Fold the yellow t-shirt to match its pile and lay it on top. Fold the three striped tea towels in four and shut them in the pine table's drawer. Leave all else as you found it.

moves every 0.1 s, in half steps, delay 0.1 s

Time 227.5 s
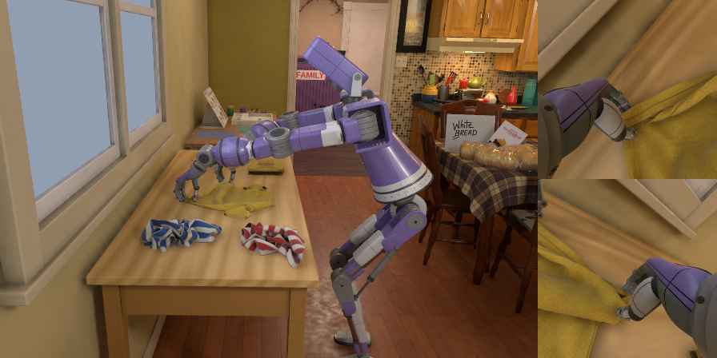C518 R455659736496600501408495539036t515522625i521573626m504573625r487573621e530599782 L423662681503600499591497459030t515476625i521431626m504431625r487431622e514596659

Lt501488497i500507498m500504499r500506500
Lt501482496i500510498m501506499
Li500508498
R500504500 Lt500494499r500502500
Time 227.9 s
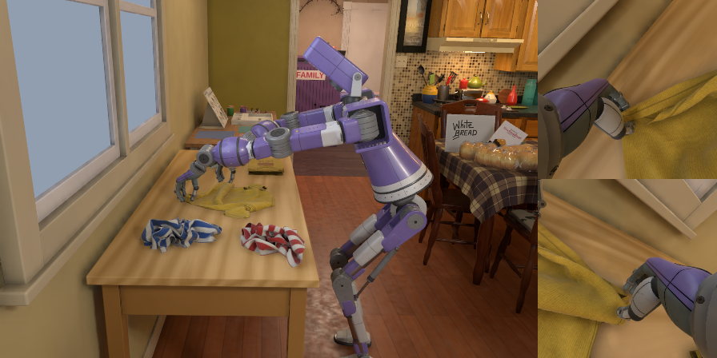C518 R455659736496600501408495539036t515522625i521573626m504573625r487573621e530599782 L423662681503600499591497459011t516463622i521439624m504436624r487437622e514596659

R500514500 Lt500502501i500501501m500502500r500503500
R500522500 Lt500505501i500499501r500504500
R500518500 Lt500505502
R498512500 Lt500504502i500499501r500503500
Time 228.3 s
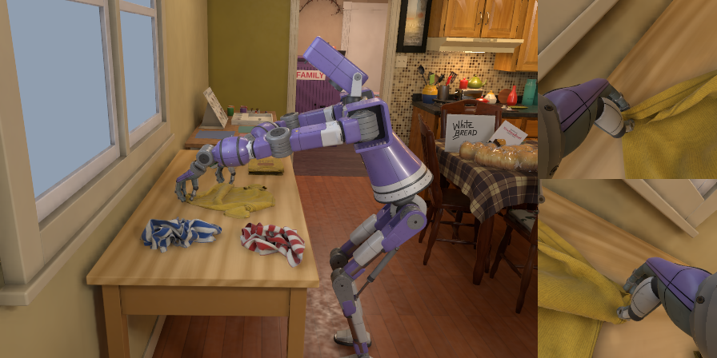C518 R455662736496600501408495539036t515522625i521573626m504573625r487573621e530600781 L423662681503600499591497459009t516463622i521441624m504438624r487440622e514596660

R500510502 Lt499504502i500498501m500500501
Rt501503500i500497500m500497500r500497500 Li500499501
Rt501507499i500496499m500498499r500493500 Lm500501500r500501500
R500508502t502513497i500492498m500496499 Li500501500r500502500
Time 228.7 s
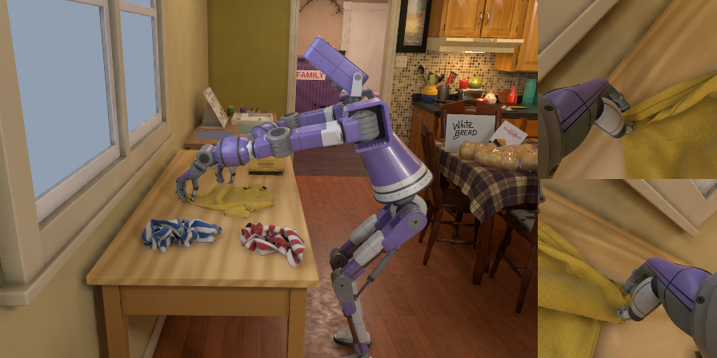C518 R455662736496600501408496539034t514522624i521571626m504571625r487572621e530600781 L423662681503600499591497459014t515467624i521439625m504438625r487443622e514596660

Rt502518496i500490498m500496499r500495500
R498504502m500496499 Lm500501500
R498502502t501509498i500495499m500496499r500498500
R500504502t500506499i500496500m500496500r500497500
